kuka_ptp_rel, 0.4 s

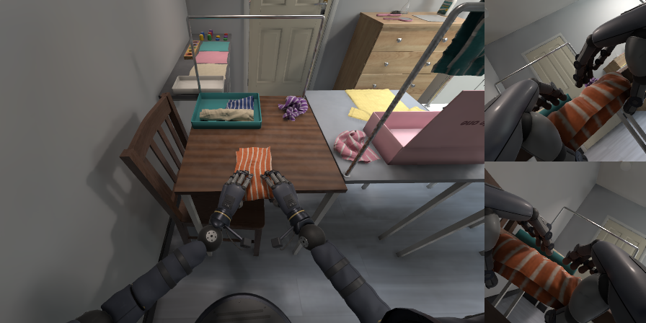R joints -11 22 -20 105 30 7 -14, 513 -124 771, 77 32 -56, 51 22 83, 73, tips 15 3 125, 21 92 126, 4 92 125, -13 93 122, -27 93 108. L joints 10 17 -52 94 -89 -22 107, 521 -47 763, 72 -41 -56, -48 28 -83, 86, tips 15 4 124, 21 -97 125, 4 -98 125, -13 -97 122, -28 -97 106. Torso joints 638. Base. Head -4 48. Camera 129 -6 1347, 67 -5 -74, -7 -100 0

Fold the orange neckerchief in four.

R: PTP_REL {A1 -0.92, A2 -0.01, A3 0.60, A4 1.19, A5 0.07, A6 -0.94, A7 -0.01}
R: GRIP(65.4)
R: SET_thumb({thumb_x 0.1, thumb_y 8.1, thumb_z -0.1})
R: SET_index({index_x 0.0, index_y -3.5, index_z 0.0})
R: SET_middle({middle_x 0.0, middle_y -2.7, middle_z 0.0})
R: SET_ring({ring_x 0.0, ring_y -5.3, ring_z 0.0})
R: SET_little({little_x 0.2, little_y -6.6, little_z 1.0})
L: PTP_REL {A1 -1.08, A2 0.25, A3 0.72, A4 1.81, A5 3.09, A6 0.54, A7 -3.58}
L: GRIP(76.3)
L: SET_thumb({thumb_x 0.1, thumb_y -8.2, thumb_z 0.5})
L: SET_index({index_x 0.0, index_y 5.4, index_z 0.0})
L: SET_middle({middle_x 0.0, middle_y 3.2, middle_z 0.0})
L: SET_ring({ring_x 0.0, ring_y 3.8, ring_z 0.0})
L: SET_little({little_x 0.2, little_y 2.0, little_z 1.2})
